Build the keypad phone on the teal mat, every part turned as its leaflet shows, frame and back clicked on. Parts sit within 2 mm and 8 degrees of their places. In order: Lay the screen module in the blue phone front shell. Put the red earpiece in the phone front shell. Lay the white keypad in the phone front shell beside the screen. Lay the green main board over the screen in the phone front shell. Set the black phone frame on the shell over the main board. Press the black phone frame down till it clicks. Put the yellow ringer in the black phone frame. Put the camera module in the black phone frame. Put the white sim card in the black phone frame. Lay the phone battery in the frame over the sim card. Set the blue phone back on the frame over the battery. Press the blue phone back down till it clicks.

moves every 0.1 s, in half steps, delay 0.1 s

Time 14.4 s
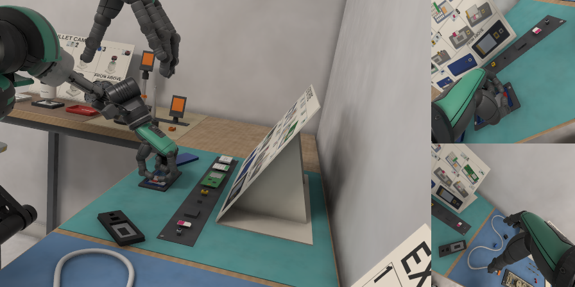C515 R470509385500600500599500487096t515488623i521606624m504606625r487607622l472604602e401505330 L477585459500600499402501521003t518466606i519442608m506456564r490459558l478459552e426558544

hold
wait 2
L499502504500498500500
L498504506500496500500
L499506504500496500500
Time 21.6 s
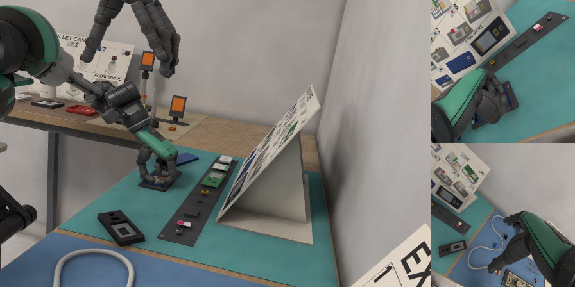C515 R470509385500600500599500487096t515488623i521606624m504606625r487607622l472604602e401505330 L477587460500600499402500519000t518463606i518443608m506457574r490460566l478461560e426558544

L500480500
L498476499
L498482499
hold
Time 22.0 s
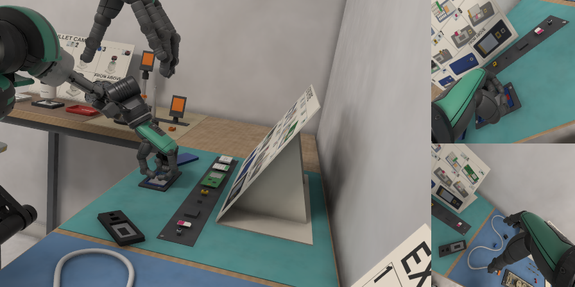C515 R470509385500600500599500487096t515488623i521606624m504606625r487607622l472604602e401505330 L477583460500600499402500519000t518463606i518443608m506457574r490460566l478461560e427557544

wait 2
L500498500
L500496500
L498496499
L497498497
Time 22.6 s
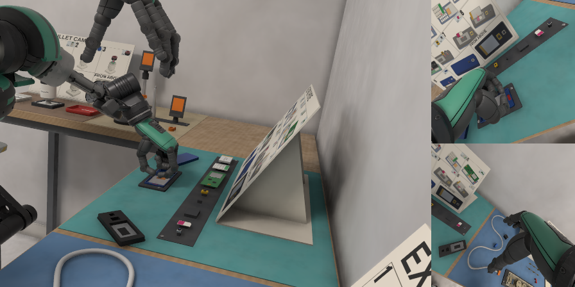C515 R470509385500600500599500487096t515488623i521606624m504606625r487607622l472604602e401505330 L477582460500600499402500519000t518463606i518443608m506457574r490460566l478461560e427557544

hold
L500502500
L500512500
L500524500
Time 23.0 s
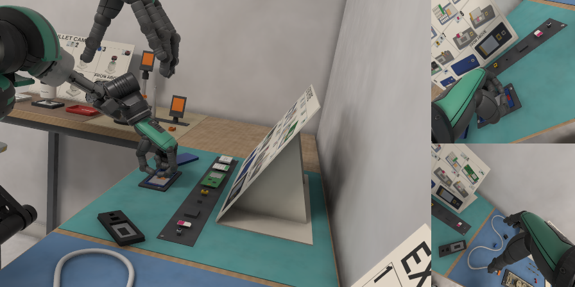C515 R470509385500600500599500487096t515488623i521606624m504606625r487607622l472604602e401505330 L476582459500600499402500519000t518463606i518443608m506457574r490460566l478461560e427557543

L500524500
L499516502
L499508502e499494504
hold
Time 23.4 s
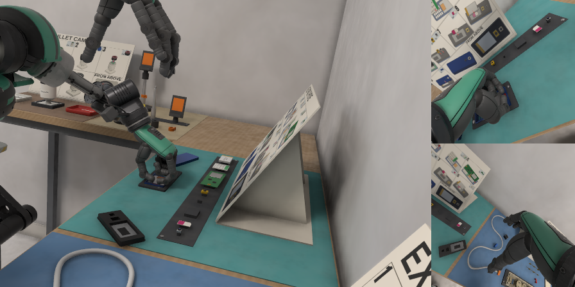C515 R470509385500600500599500487096t515488623i521606624m504606625r487607622l472604602e401505330 L476586459500600499402500519000t518463606i518443608m506457574r490460566l478461560e426558544

L502500501
L502500501
L502500501
L502498501
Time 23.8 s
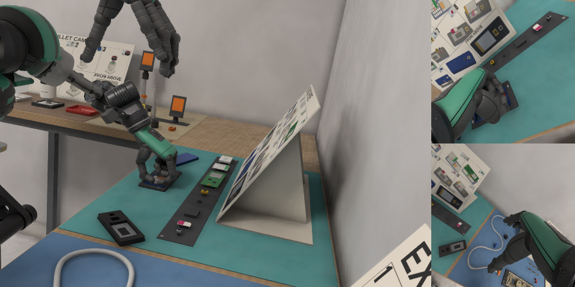C515 R470509385500600500599500487096t515488623i521606624m504606625r487607622l472604602e401505330 L477587459500600500402500519000t518463606i518443608m506457574r490460566l478461560e426558544

L500492500
L500484500
L500478500
L499476502
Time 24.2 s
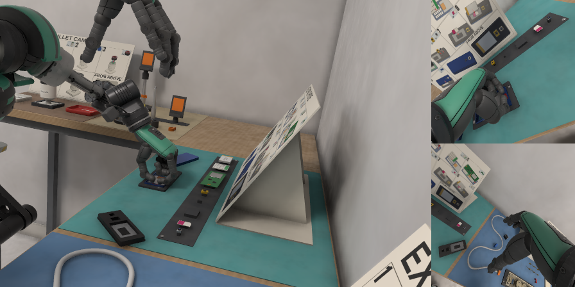C515 R470509385500600500599500487096t515488623i521606624m504606625r487607622l472604602e401505330 L477586460500600499402500519000t518463606i518443608m506457574r490460566l478461560e426557544

L498484499
hold
hold
hold
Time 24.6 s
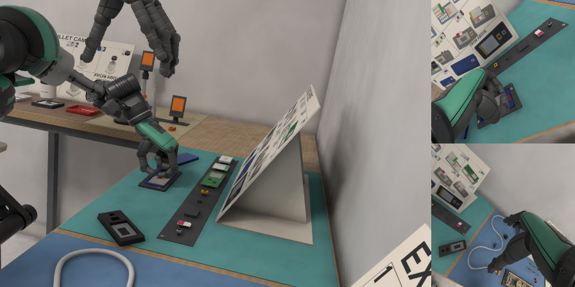C515 R470509385500600500599500487096t515488623i521606624m504606625r487607622l472604602e401505330 L477582459500600499402500519000t518463606i518443608m506457574r490460566l478461560e427556544

L503492503
L507482509t500503500i500497500
L519476524t500508501i499492500
L535472538t499513501i498487500
L552476557t499515501i498484500
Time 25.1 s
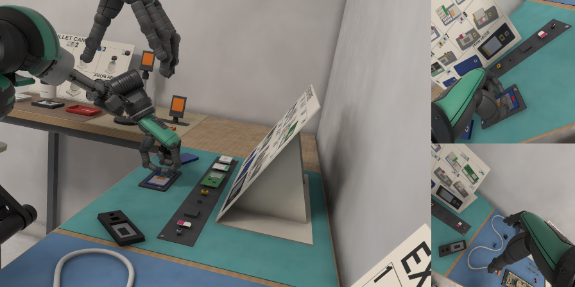C515 R470509385500600500599500487096t515488623i521606624m504606625r487607622l472604602e401505330 L479579462500600500402500519003t518466606i518440608m506457574r490460566l478461560e427555545

L563480569500502500500t498513501i498487500
L569488575t498508500
L569492575
L569498575t500501499
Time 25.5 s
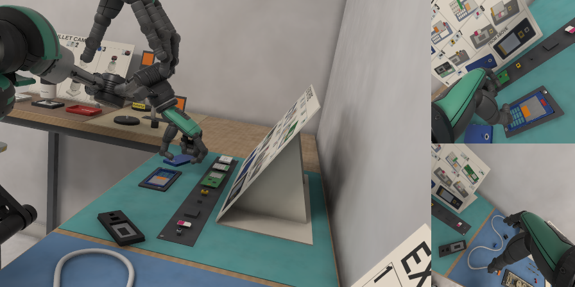C515 R470509385500600500599500487096t515488623i521606624m504606625r487607622l472604602e401505330 L489576473500600500402500520026t516481608i516424608m506457574r490460566l478461560e425550551

L569502575500502500500
L571508576
L568514573e499488508
L556522562501500498500
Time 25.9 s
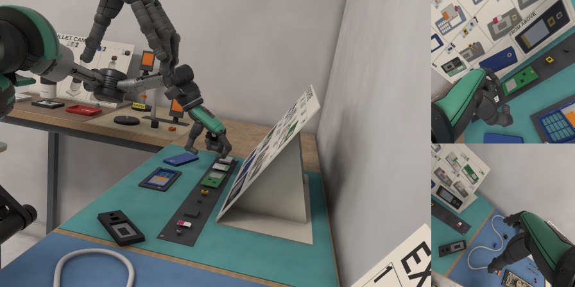C515 R470509385500600500599500487096t515488623i521606624m504606625r487607622l472604602e401505330 L506576490499600500402499521029t516483607i516422608m506457574r490460566l478461560e423547554

L545526548
L526524528
L512520513
L502512505
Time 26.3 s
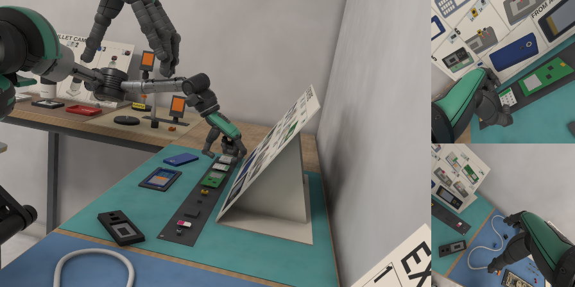C515 R470509386500600500599500487096t515488623i521606624m504606625r487607622l472604602e401505330 L516581501500600500402500521029t516483607i516422608m506457574r490460566l478461560e423547554

hold
hold
hold
L498508499
L498516499
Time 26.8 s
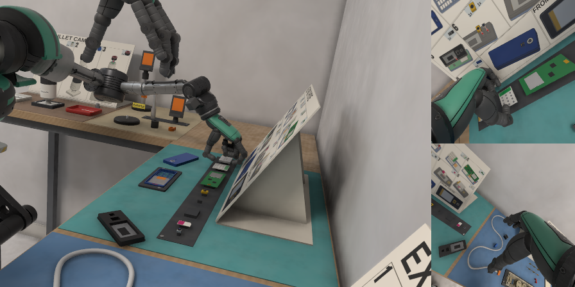C515 R470509386500600500599500487096t515488623i521606624m504606625r487607622l472604602e401505330 L516583501500600500402500521029t516483607i516422608m506457574r490460566l478461560e423547554

L498516499
L500510500
hold
hold
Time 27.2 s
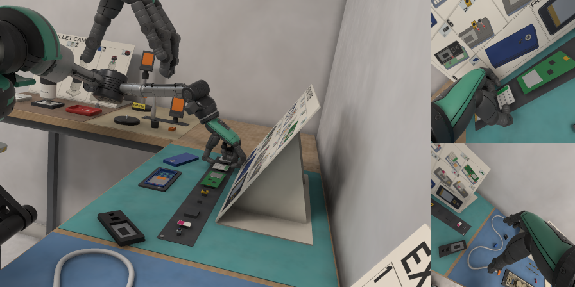C515 R470509386500600500599500487096t515488623i521606624m504606625r487607622l472604602e401505330 L516586501500600500402500521029t516483607i516422608m506457574r490460566l478461560e422548554

L498500499t500498500i500502500
Lt501495500i501504500
Li501505500
Lt501496500i501505500
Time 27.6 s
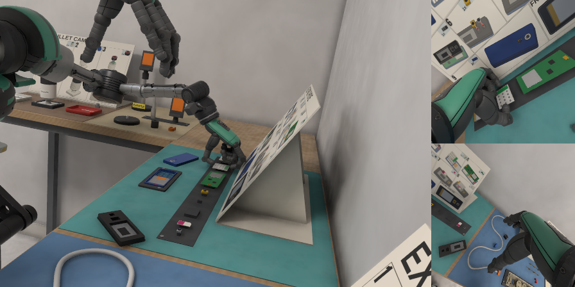C515 R470509385500600500599500487096t515488623i521606624m504606625r487607622l472604602e401505330 L516586501500600500402500521026t516481607i516424608m506457574r490460566l478461560e422548554

Li500505500
Lt500502499i500502499
Lt499499499i500504498m500500498r500500498l501500498
Lt500497499m500500497r500500497
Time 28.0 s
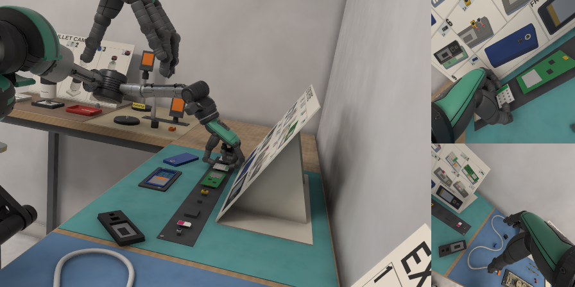C515 R470509385500600500599500487096t515488623i521606624m504606625r487607622l472604602e401505330 L516586501500600500402500521023t517480607i517428608m506457574r490460566l478461560e422548554

L500498500t500496499m500500497r500500497l501500497
L500492500t501495499i501504499m500500497r500500497
L500486500t500495499i501505499m500500497r500500497l500500498
L500482500m500500497r500500497l500500498
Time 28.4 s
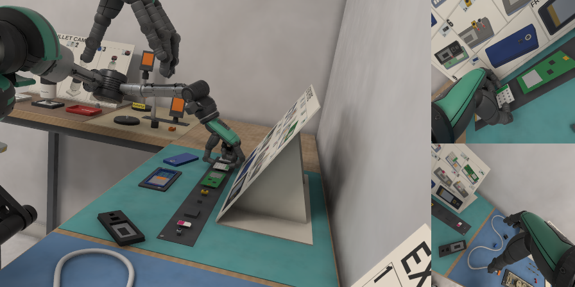C515 R470509386500600500599500487096t515488623i521606624m504606625r487607622l472604602e401505330 L516585501500600500402500521023t517480607i517428608m506457570r490460562l479461556e422548554

L500482500m500500497r500500497l500500498
L500486500m500500497r500499498l501499498
hold
hold
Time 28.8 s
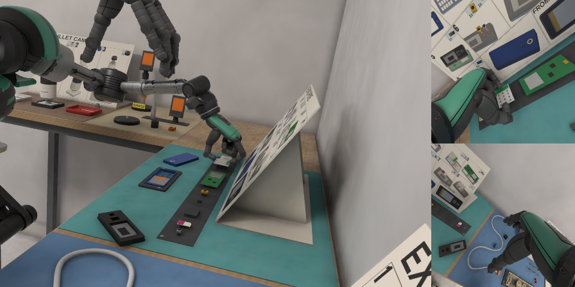C515 R470509385500600500599500487096t515488623i521606624m504606625r487607622l472604602e401505330 L516582501500600500402500521023t517480607i517428608m506456566r490460559l479460554e423547554

Lm500499499r500499499l500499499
hold
L498494499500502500500
L492486497500506500500r499499499l500500499
L482476490500520500500
L471474481500538500500
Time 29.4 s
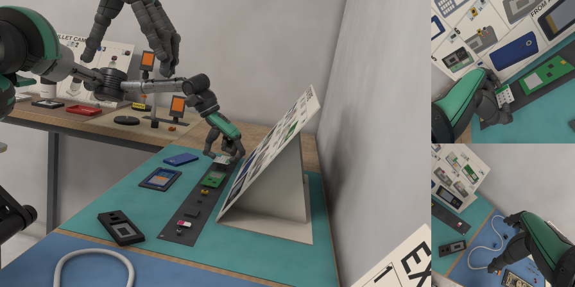C515 R470509385500600500599500487096t515488623i521606624m504606625r487607622l472604602e401505330 L515580501500600500403500524023t517480607i517428608m506456565r490458558l479459552e423547554

L456476469500558500500
L443484463499572502500
L437490456499580502500
L437496456500582500500
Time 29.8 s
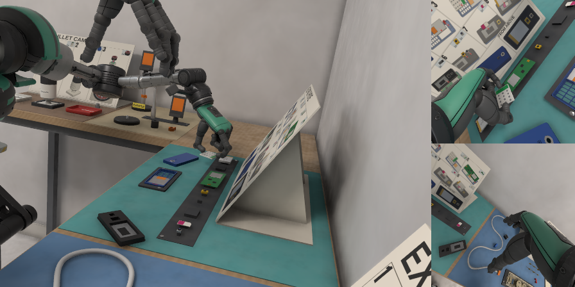C515 R470509386500600500599500487096t515488623i521606624m504606625r487607622l472604602e401505330 L506576494500600500422500563023t517480607i517428608m506456565r490458557l478459552e420545557

L435502456499582502500
L435508456499582502500
L437514456499582502500
L439520457499580502500
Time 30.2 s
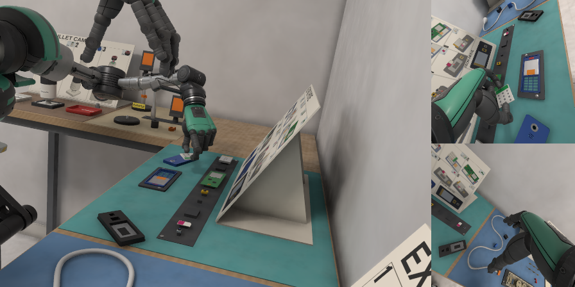C515 R470509385500600500599500487096t515488623i521606624m504606625r487607622l472604602e401505330 L492577485501600500470500595023t517480607i517428608m506456565r490458557l478459552e420546557

L447524464499570502500e521514476
L457528472499556502500e518510479
L473528482501534503500
L484524490501518503500
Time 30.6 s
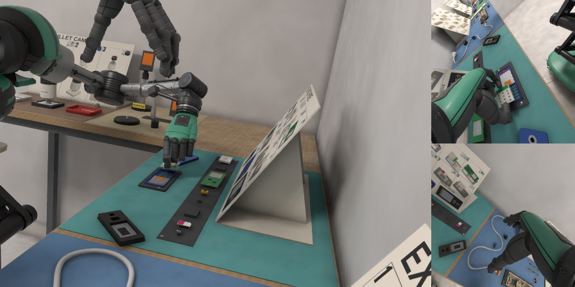C515 R470509385500600500599500487096t515488623i521606624m504606625r487607622l472604602e401505330 L482582479500600500515500599023t517480607i517428608m506456565r490458557l478459552e424549552

L495514496
hold
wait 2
L498502499
L496506499499500502500
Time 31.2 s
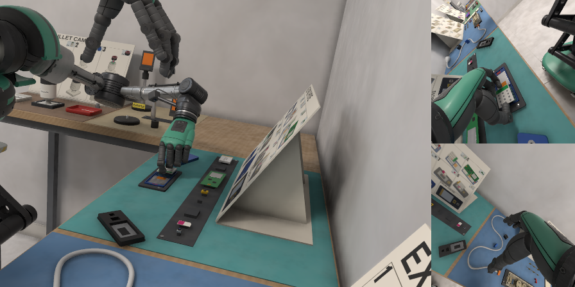C515 R470509385500600500599500487096t515488623i521606624m504606625r487607622l472604602e401505330 L481585478499600500520500598023t517480607i517428608m506456565r490458557l478459552e425550551

L498508499
L500508500t500497499i500503499
Lt500499500i500501500
Lt500501500i500499500
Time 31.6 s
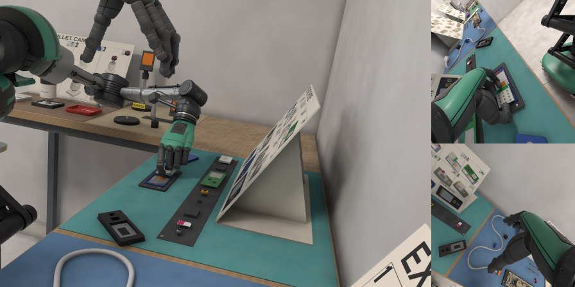C515 R470509385500600500599500487096t515488623i521606624m504606625r487607622l472604602e401505330 L481586478498600500520500598023t517480607i517428608m506456565r490458557l478459552e425551551

Lt500502500
Lt500503500i500497500
Li500496500m500501504r500502503l500501503
Lm500500506r501503504
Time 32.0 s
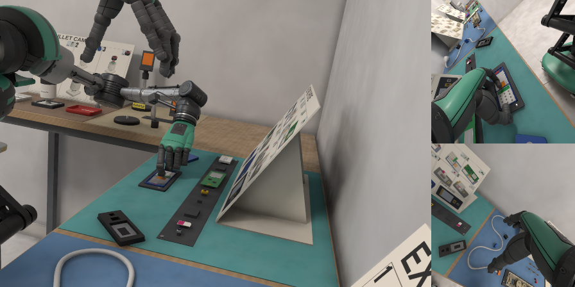C515 R470509385500600500599500487096t515488623i521606624m504606625r487607622l472604602e401505330 L481586478498600500520500598026t517482607i517426608m506456565r490458557l478459552e424551551

Li499499500m500500506r500501506
Lm500500505r500500504l500500502
Lr500499503
Lm500500502r500500502l500500502
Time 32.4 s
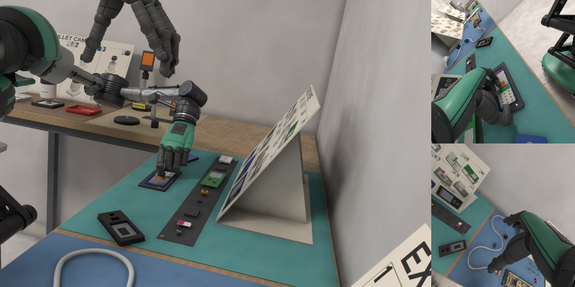C515 R470509385500600500599500487096t515488623i521606624m504606625r487607622l472604602e401505330 L481586478498600500520500598028t517483607i516424608m506456571r490460563l478460555e424551551

Lr500500502
Lm500500501l500500502
hold
L500490500500496500500l501500501
L504480501500490500500t499501500i500499500
L516472502500476500500l501501501
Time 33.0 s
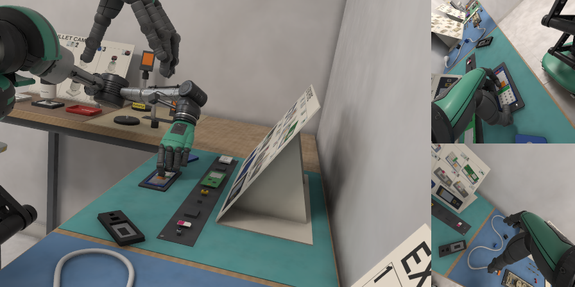C515 R470509385500600500599500487096t515488623i521606624m504606625r487607622l472604602e401505330 L481586478498600500520500598028t517483607i516424608m506456574r490460566l478460558e424551551

L527472501500460500500
L540472501500444500500
L549476500501430498500
L552480502501424498500
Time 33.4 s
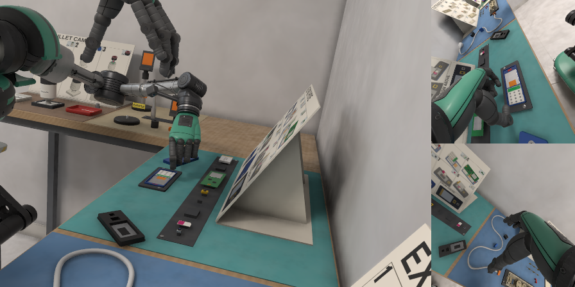C515 R470509386500600500599500487096t515488623i521606624m504606625r487607622l472604602e401505330 L486580478498600500492500600029t516484607i516423608m506456574r490460566l479461559e424549552

L554486502501422498500
L554492502501420498500
L553498500499420497500
L553504500499422497500
